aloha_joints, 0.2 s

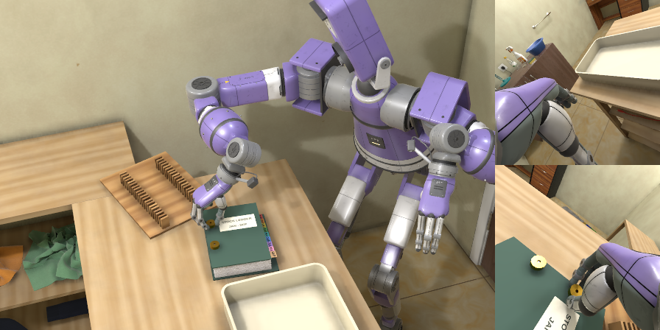R joints 117 54 -87 117 49 -97 100, 543 -238 65, 1 1 -100, 77 -64 0, 16, tips 16 31 124, 24 61 125, 6 62 125, -11 42 56. L joints 91 77 -25 137 74 -103 62, 422 299 204, 0 0 -100, -97 -25 0, 96, tips 15 12 123, 21 -106 124, 4 -106 125, -13 -107 122. Torso joints 316. Base. Camera 1642 659 1378, -64 -45 -62, -55 83 -4
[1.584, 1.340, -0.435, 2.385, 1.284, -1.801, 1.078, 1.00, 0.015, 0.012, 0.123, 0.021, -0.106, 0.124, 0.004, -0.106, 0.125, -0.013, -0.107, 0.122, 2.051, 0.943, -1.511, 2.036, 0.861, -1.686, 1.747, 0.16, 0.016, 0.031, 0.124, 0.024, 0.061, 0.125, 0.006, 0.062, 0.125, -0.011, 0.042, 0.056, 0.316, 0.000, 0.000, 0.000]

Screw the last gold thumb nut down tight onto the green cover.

[1.584, 1.342, -0.434, 2.387, 1.287, -1.800, 1.080, 1.00, 0.015, 0.012, 0.123, 0.021, -0.106, 0.124, 0.004, -0.106, 0.125, -0.013, -0.107, 0.122, 2.049, 0.914, -1.506, 2.016, 0.876, -1.751, 1.803, 0.01, 0.017, 0.047, 0.119, 0.023, 0.051, 0.122, 0.006, 0.052, 0.122, -0.011, 0.042, 0.056, 0.316, 0.000, 0.000, 0.000]
